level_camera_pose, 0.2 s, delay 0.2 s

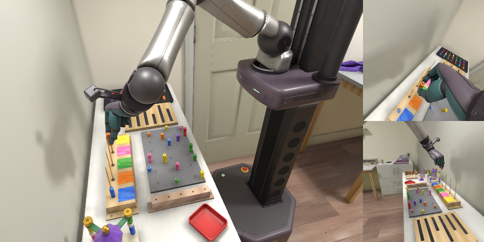R -204 418 501, -30 94 -16, -48 0 88, 2, tips 15 35 124, 16 58 126, 6 45 64, -10 42 57, -22 41 52. Base. Camera 611, -1 59 81, 100 1 0
R449604375470594484452500588002t500500500i500500500m500500500r500500500l500500500 B500500500

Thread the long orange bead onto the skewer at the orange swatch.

R448605374470594483452500588000t501507498i501493498m500499500r500499500l501500500
